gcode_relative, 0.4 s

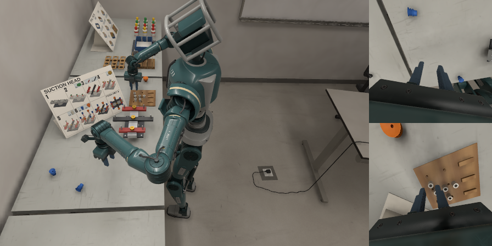R 461 -258 919, 1 1 -100, -99 -15 -1, 25. L 321 412 1040, 0 0 -100, -16 -99 0, 34. Base. Camera -84 974 1970, 9 -69 -72, -97 -21 7

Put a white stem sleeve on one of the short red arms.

T1 G91 G1 X-0.2 Y1.2 Z-18.2 A0.0 B0.0 C0.5 S25.0
